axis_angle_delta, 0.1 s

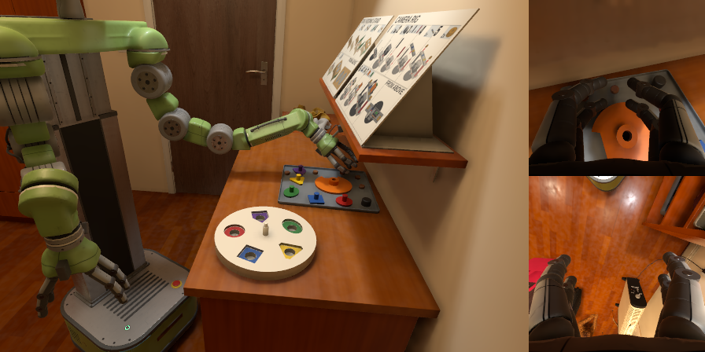R 417 -321 26, 0 0 -100, 70 71 0, 126, tips 18 -74 147, 18 74 147, -18 74 147, -18 -74 147. L 723 518 92, 82 14 -56, 17 -99 0, 28, tips 18 22 147, 18 -22 146, -18 -22 146, -18 22 146. Base. Camera 946 -510 551, -44 77 -46, 86 51 3

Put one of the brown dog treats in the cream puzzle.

right position: 0.0 0.0 0.0; rotation: 0.89 0.46 -0.05 0.1
left position: 4.0 1.1 -1.6; rotation: 0.91 -0.42 0.00 0.4; gripper: 2.8; thumb: 0.0 0.0 0.0; index: 0.0 0.0 0.0; middle: 0.0 0.0 0.0; ring: 0.0 0.0 0.0
base: 0.0 0.0 0.0
